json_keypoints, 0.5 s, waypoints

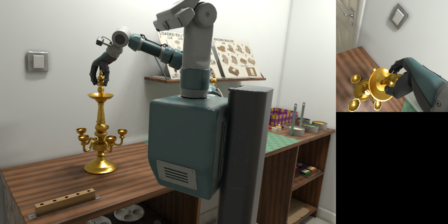R 611 -250 401, 0 1 -100, 100 -4 0, 39, tips 15 19 124, 24 73 125, 6 74 125, -10 42 61, -22 40 55. Base. Camera -235 632 534, 48 -85 -21, -86 -50 5
{"arm": {"points": [611.4, -250.7, 520.8, 581.5, -248.3, 400.9, 640.6, -250.8, 400.7], "thumb": [15.2, 19.4, 124.2], "index": [23.9, 73.1, 125.2], "middle": [6.2, 74.1, 124.6], "ring": [-10.2, 41.8, 60.6], "little": [-21.9, 40.0, 55.2]}, "base": [0.0, 0.0, 0.000]}

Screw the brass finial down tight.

{"arm": {"points": [612.4, -252.3, 522.3, 598.4, -269.9, 402.0, 626.0, -231.2, 402.6], "thumb": [15.3, 25.9, 124.2], "index": [23.9, 67.2, 125.2], "middle": [6.3, 67.6, 125.5], "ring": [-10.2, 39.8, 65.6], "little": [-21.1, 39.8, 58.4]}, "base": [0.0, -0.3, 0.000]}
